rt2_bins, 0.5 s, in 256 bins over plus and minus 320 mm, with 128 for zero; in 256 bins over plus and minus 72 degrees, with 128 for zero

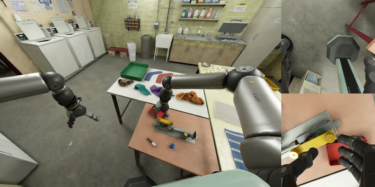R 532 -236 1034, -1 1 -100, 77 63 0, 35, tips 0 -27 145, 23 26 146, 0 26 146, -23 26 146. L 499 284 1131, 0 0 -100, 0 -100 0, 126, tips 0 76 145, 23 -74 147, 0 -74 147, -23 -74 147. Base. Camera 138 -13 1662, 72 -12 -69, -16 -99 0

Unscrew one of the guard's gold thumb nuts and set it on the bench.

0 129 130 114 128 127 128 183 128 128 128 128 128 128 128 128 128 128 128 128 128 128 128 128 128 128 0 128 128 128 128 128 128 128 128 128 128 128 128 128 128 128
